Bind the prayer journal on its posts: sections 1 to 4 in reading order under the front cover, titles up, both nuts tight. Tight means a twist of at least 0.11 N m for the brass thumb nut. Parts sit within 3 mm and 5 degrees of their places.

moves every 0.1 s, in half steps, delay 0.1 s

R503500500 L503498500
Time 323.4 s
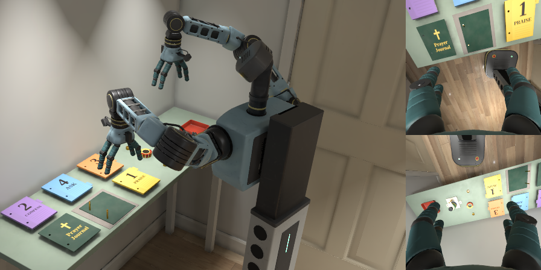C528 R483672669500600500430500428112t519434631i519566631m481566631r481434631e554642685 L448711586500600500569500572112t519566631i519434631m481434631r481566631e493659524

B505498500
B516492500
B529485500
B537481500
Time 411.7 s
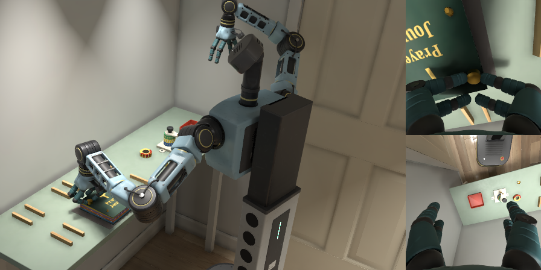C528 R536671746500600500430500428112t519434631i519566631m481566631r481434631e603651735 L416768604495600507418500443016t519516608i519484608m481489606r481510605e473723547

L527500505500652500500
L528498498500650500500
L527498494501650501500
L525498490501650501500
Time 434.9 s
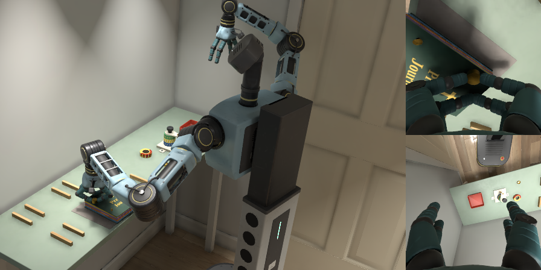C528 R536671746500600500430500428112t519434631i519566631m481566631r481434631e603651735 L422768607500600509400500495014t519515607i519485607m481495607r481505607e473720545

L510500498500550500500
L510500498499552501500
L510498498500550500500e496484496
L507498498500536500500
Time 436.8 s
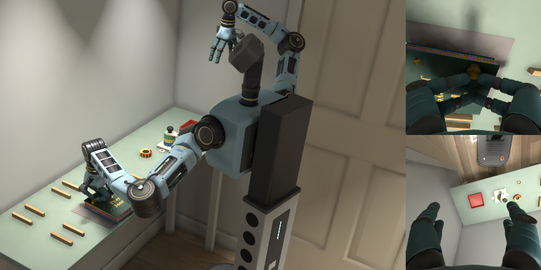C528 R536672747500600500430500428112t519434631i519566631m481566631r481434631e603651736 L425767607503600508407500537010t519513606i519487606m481494607r481506607e472717544

Lt500509501i500491502m500487501r500513501
L500502497501496499500t500509502i500491503m500488502r500512502
L499496499500480500500t500504502i500492503
L496492502500458500500t500500502i500500502
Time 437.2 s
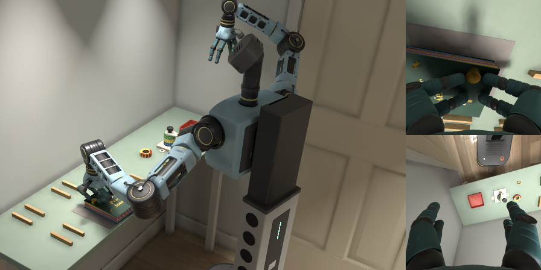C528 R535671746500600500430500428112t519434631i519566631m481566631r481434631e603651736 L424768607504600508407500536027t519522607i519479607m481483608r481517608e472717544

L493494502500438500500t500500501i500501500m500499500r500501500
L490496502501430501500t500497499i500506498m500505498r500495498
L493500499500446500500t500494496i500509495m500509495r500491495
L497504500500468500500t500499500i500501500m500501500r500499500
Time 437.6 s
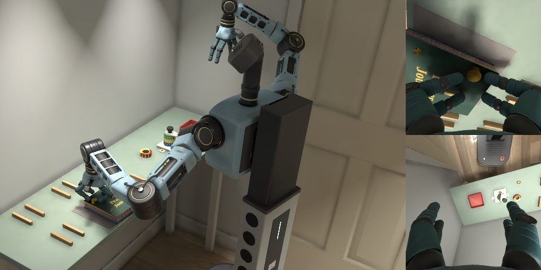C528 R536671747500600500430500428112t519434631i519566631m481566631r481434631e603651735 L423767607501600509400500509028t519523609i519479608m481480608r481520608e473718545

L500504500500488500500t500500501i500498502m500496502r500504502
Lt500501502r500505503
hold
hold
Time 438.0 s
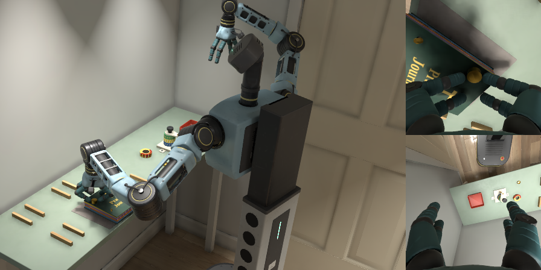C528 R536671746500600500430500428112t519434631i519566631m481566631r481434631e603651735 L422768607500600509400500495024t519520608i519480608m481481608r481519608e473719545

hold
hold
L501500499
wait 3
L501500496t500495500i500504500m500504500r500496500
L500500494i500505500m500505500r500495500
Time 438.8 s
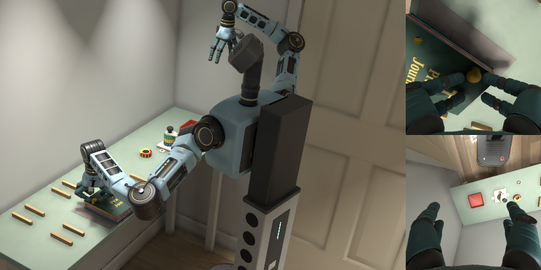C528 R536671747500600500430500428112t519434631i519566631m481566631r481434631e603651736 L422768607500600509400500495024t519520609i519480609m481479609r481520609e473719545

Lt500495500
Lt500501500i500500501m500505500r500495500
Li500499500m500505500r500495500
Lm500505500r500495500
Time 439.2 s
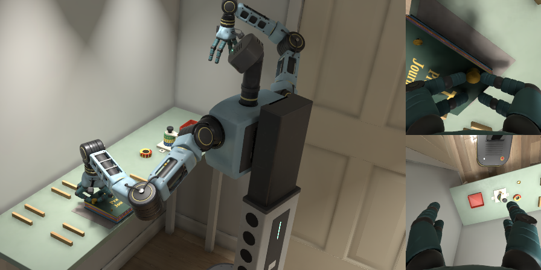C528 R536672747500600500430500428112t519434631i519566631m481566631r481434631e603651736 L422768607500600509400500495018t519517609i519482609m481485609r481514609e473719545

L501500499500502500500m500505500r500495500
Lm500505500r500495500
L501500499m500505500r500495500
Lm500505500r500495500
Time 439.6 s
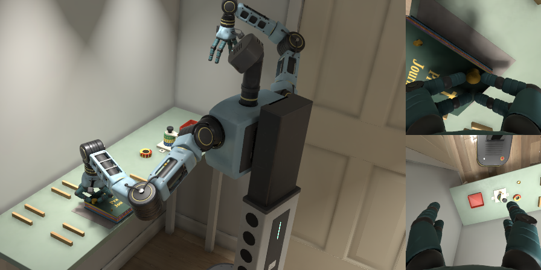C528 R536671747500600500430500428112t519434631i519566631m481566631r481434631e603651736 L422768606500600508400500496020t519518609i519482609m481491609r481508609e473719545

L501502499i500501500m500500499r500500499
Lt500495497i500509496m500506495r500494495
Lt500490493i500516489m500513488r500487488
L501502499t500487490i500519484m500517484r500483484
Lt500488491i500517485r500485485
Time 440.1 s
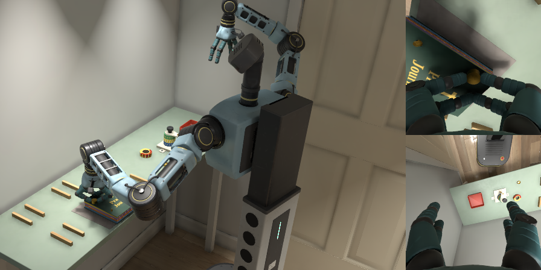C528 R536671747500600500430500428112t519434631i519566631m481566631r481434631e603651736 L422768606500600508400500496015t519516607i519484608m481494607r481505607e473719545

Lt500488492i500518486r500484485
Lm500515486
hold
Lr500485486
hold
L503500500501510501500
L506500500501526501500
L508500500501540501500
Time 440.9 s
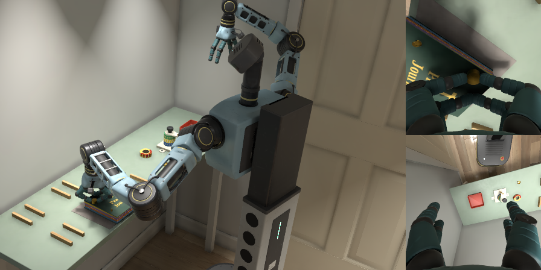C528 R536671747500600500430500428112t519434631i519566631m481566631r481434631e603651736 L422768606500600509400500497014t519515607i519485607m481495607r481504607e473719545

L510500498500548500500
L508500497500542500500
hold
hold
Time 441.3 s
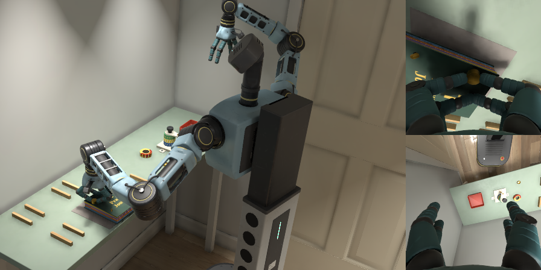C528 R536671747500600500430500428112t519434631i519566631m481566631r481434631e603651736 L424768606502600509402500520014t519515607i519485607m481495607r481504607e473718544

hold
hold
L504500501500512500500
L506500500500522500500
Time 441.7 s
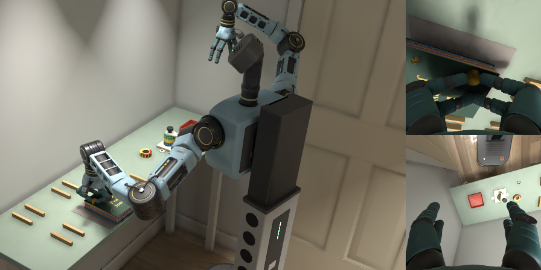C528 R536671746500600500430500428112t519434631i519566631m481566631r481434631e603651736 L424768606502600509403500524014t519515607i519485607m481495607r481504607e473718544

L507500498500530500500
L507500498500530500500
L504500498501522501500
L504500498
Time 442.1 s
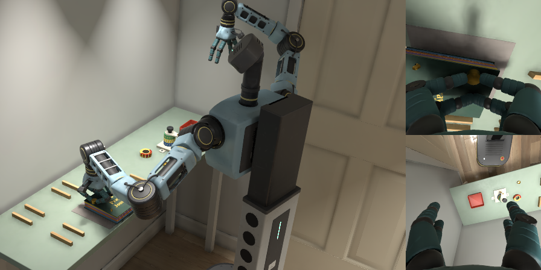C528 R536672747500600500430500428112t519434631i519566631m481566631r481434631e603651736 L425768606504600508408501539011t519514606i519487606m481496606r481504606e473717544

hold
L501500499500502500500
hold
hold
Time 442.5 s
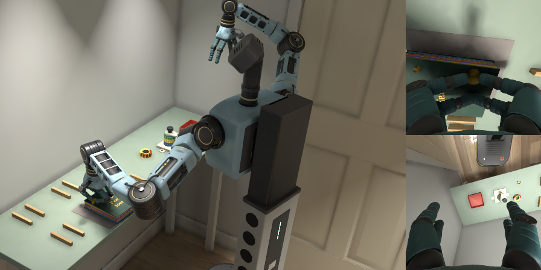C528 R536671747500600500430500428112t519434631i519566631m481566631r481434631e603651736 L425768606504600508409500542011t519514606i519486606m481495607r481504607e473717544

hold
Le505518507
Le509534511
Lt500494496i500509494m500509493r500491493
Lt500499500i500501500m500500499r500500499
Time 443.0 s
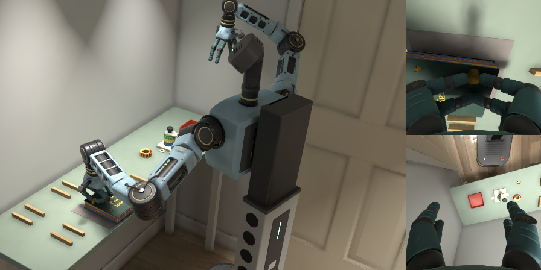C528 R536671747500600500430500428112t519434631i519566631m481566631r481434631e603651736 L425768606504600508409500542013t519515607i519485607m481495607r481504607e473719545

Lt500502500i500498500m500498500r500502500
Lt500504500i500497500m500496500r500504500
L503500500t500507500i500493500m500487500r500513500
Lt500507502i500492502m500486501r500514501
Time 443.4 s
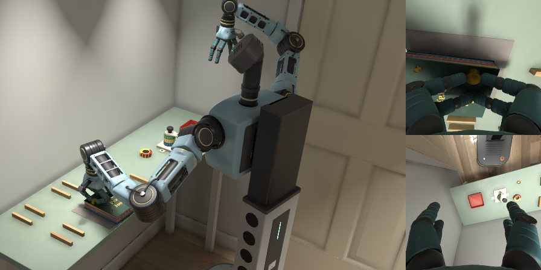C528 R536672747500600500430500428112t519434631i519566631m481566631r481434631e603651735 L425768606504600508409500542018t519517607i519483607m481492608r481507608e474721545

Lt500507502i500492502
Lt500506502i500494502r500506501
Lt500505502i500495502
hold
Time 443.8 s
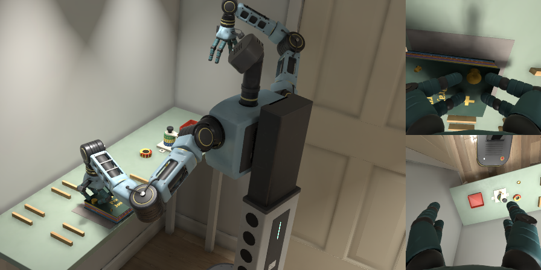C528 R536671747500600500430500428112t519434631i519566631m481566631r481434631e603651735 L425768606504600508409500542032t519524608i519476608m481479609r481521609e474721545

Lt500500501i500501500m500501499r500499499
L501500499t500497499i500505499m500504499r500496498
L501490499t500495498i500507497m500506497r500494497
L503472500
L515458519500496500500t500500501i500499501m500496501r500504501
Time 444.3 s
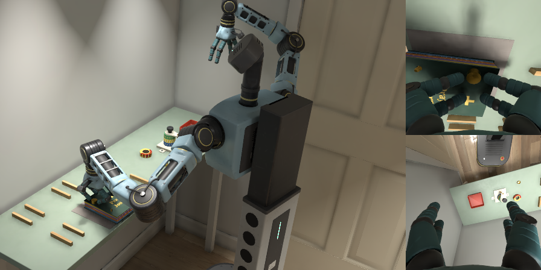C528 R536672747500600500430500428112t519434631i519566631m481566631r481434631e603651736 L425767606504600508409500542024t519521607i519480607m481483607r481517607e474721545

L537456552500490500500
L559466590500480500500m500495503
L579480621500468500500r500502501
L586492632500458500500i500499501r500501501e423446541
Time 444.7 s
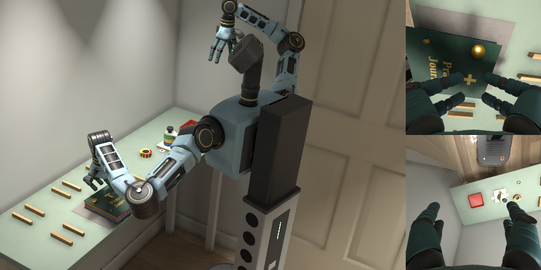C528 R536671746500600500430500428112t519434631i519566631m481566631r481434631e603651735 L430761615503600508407500536027t519522609i519479608m481479609r481521608e471720547

L584498625501454499500
L576500610501452499500
L575500612503448497500
L581498626504444498500e468602627
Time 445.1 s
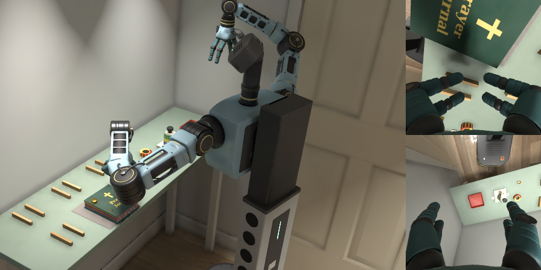C528 R536672747500600500430500428112t519434631i519566631m481566631r481434631e603651736 L443761635501600507401500511028t519522609i519478609m481478609r481522609e459713555

L590496642503440500500e463588649
L594496648501440501500e460554662
L595504646501442501500e464522664
L595516643501444501500e472502660
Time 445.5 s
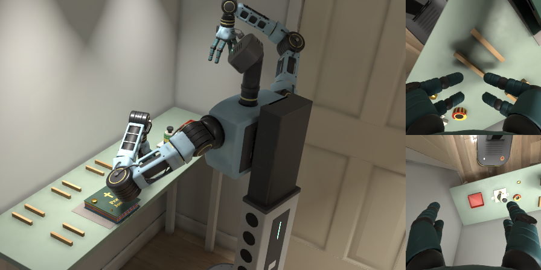C528 R536672747500600500430500428112t519434631i519566631m481566631r481434631e603651735 L457761658498600508403500477028t519522609i519478609m481478609r481522609e453727577

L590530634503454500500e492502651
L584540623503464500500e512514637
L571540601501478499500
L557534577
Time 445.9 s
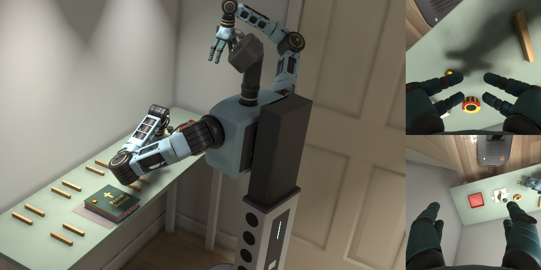C528 R536672747500600500430500428112t519434631i519566631m481566631r481434631e603651735 L472766680495600507412499453028t519522609i519478609m481478609r481522609e450729603

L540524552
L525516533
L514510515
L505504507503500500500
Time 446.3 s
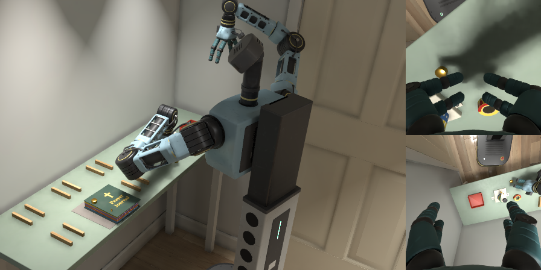C528 R536672747500600500430500428112t519434631i519566631m481566631r481434631e603651735 L478770689496600507413499451028t519522609i519478609m481478609r481522609e454731614

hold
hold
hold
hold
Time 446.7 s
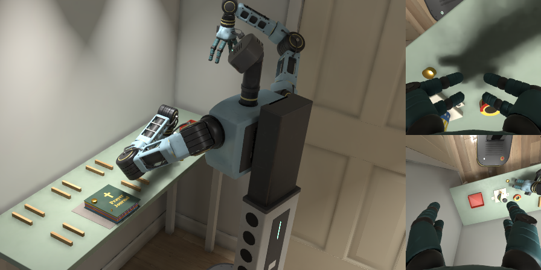C528 R536672747500600500430500428112t519434631i519566631m481566631r481434631e603651735 L478770689496600508413500451028t519522609i519478609m481478609r481522609e455732615

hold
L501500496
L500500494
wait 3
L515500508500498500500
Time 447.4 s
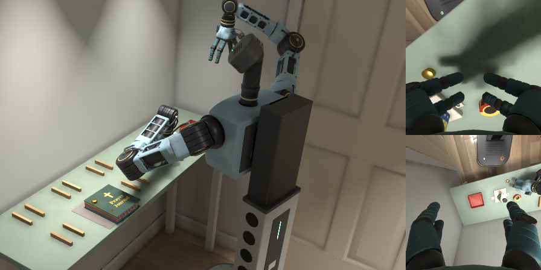C528 R536672747500600500430500428112t519434631i519566631m481566631r481434631e603651735 L478770689496600508413500451028t519522609i519478609m481478609r481522609e455732615

L529500518500496500500
L552500535500492500500
L568498544500488500500
L568498544500488500500
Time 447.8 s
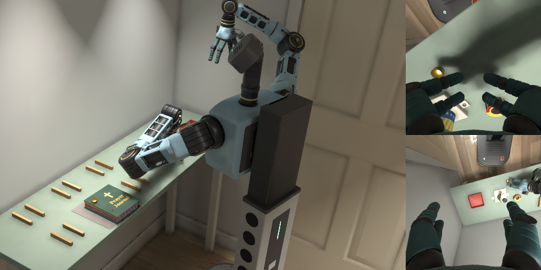C528 R536672747500600500430500428112t519434631i519566631m481566631r481434631e603651735 L483771692495600507414500448028t519522609i519478609m481478609r481522609e457732618

L559498536501490501500
L541498526503494500500
L526498515
hold
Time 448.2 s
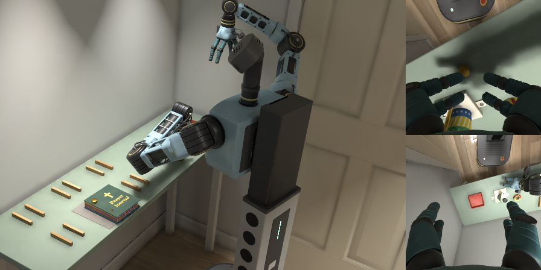C528 R536672747500600500430500428112t519434631i519566631m481566631r481434631e603651735 L492770699495600507417499444028t519522609i519478609m481478609r481522609e462734628

hold
hold
L501500499500500500500
hold
hold
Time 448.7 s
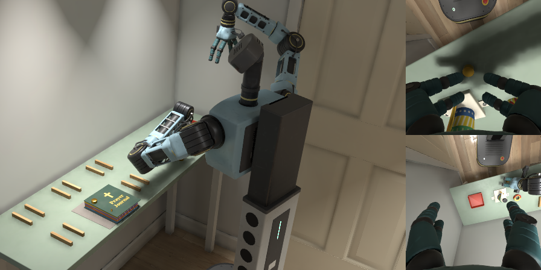C528 R536672747500600500430500428112t519434631i519566631m481566631r481434631e603651735 L493770699495600507418500443028t519522609i519478609m481478609r481522609e463734629

L503508503
L505518510
L508526512
L505530510
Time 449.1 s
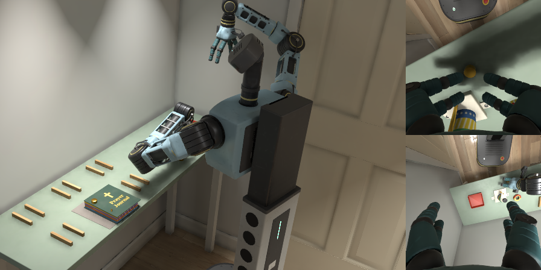C528 R536672747500600500430500428112t519434631i519566631m481566631r481434631e603651735 L494772701495600507418500443028t519522609i519478609m481478609r481522609e464734629

L503526505
L501520501
L501512499
hold
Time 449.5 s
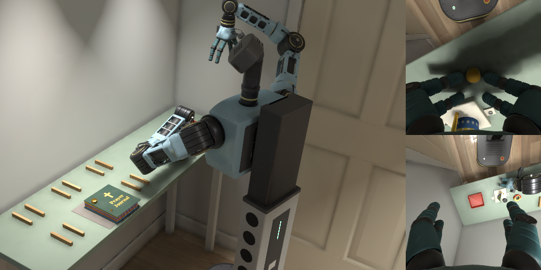C528 R536672747500600500430500428112t519434631i519566631m481566631r481434631e603651735 L495776702495600507418500443028t519522609i519478609m481478609r481522609e465735630

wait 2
Lt500495500i500505500m500505500r500495500
L501500496
Lt500495500i500505500m500505500r500495500
Lt500499500i500501500m500501499r500499500
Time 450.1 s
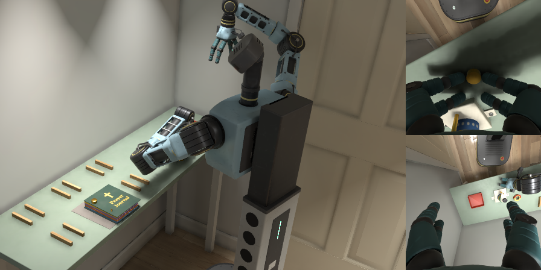C528 R536672747500600500430500428112t519434631i519566631m481566631r481434631e603651735 L495777702495600507418500443021t519518609i519481609m481481609r481519609e465735630

L501488496t500499499i500503498m500503498r500497498
L501474496t500497498i500505497m500505497r500495497
L500446494i500506496m500506496r500494496
L494428486500498500500t500496498i500506497
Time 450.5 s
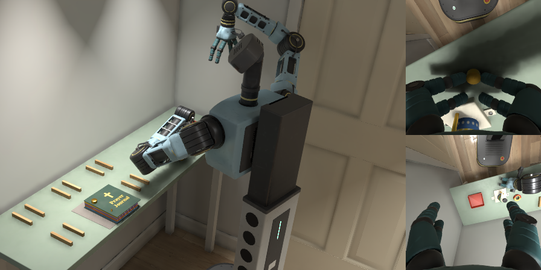C528 R536672747500600500430500428112t519434631i519566631m481566631r481434631e603651735 L495776701495600507418500443017t519517608i519483608m481485608r481515608e465735630

L475424453500490500500t500496498m500503499r500497499
L453438415500480500500
L433460379500468500500t500496498
L422480359499458499500
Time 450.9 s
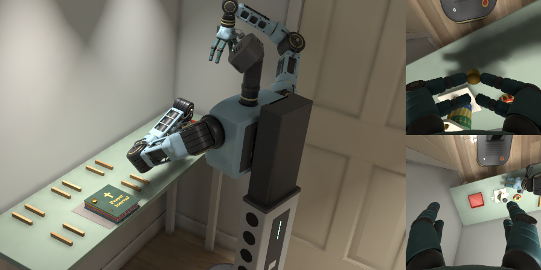C528 R536672747500600500430500428112t519434631i519566631m481566631r481434631e603651735 L492764696495600508420500440016t519516608i519484608m481489605r481511605e461733627

L418492349497448500500i500505498r500500501
L416498345497442500500t500497499r500501501
L416500345497438500500m500499501e499510333
L416502342497436500500i500505498r500501501e533522331
